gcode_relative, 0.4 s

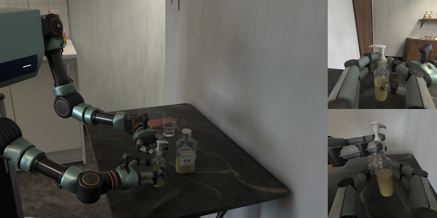R 657 62 848, 46 89 -4, 88 -47 -9, 33, tips 0 -23 145, 12 26 146, -12 29 146. L 657 71 902, 77 -64 0, -64 -77 -2, 14, tips 0 17 144, 12 -13 146, -12 -16 146. Camera 1106 -795 1427, -41 83 -36, 90 45 1

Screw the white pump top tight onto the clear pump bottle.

T1 G91 G1 X0.0 Y0.0 Z0.0 A0.0 B0.0 C0.0 S18.4
T2 G91 G1 X-1.6 Y2.1 Z-0.9 A0.0 B0.0 C0.0 S0.0
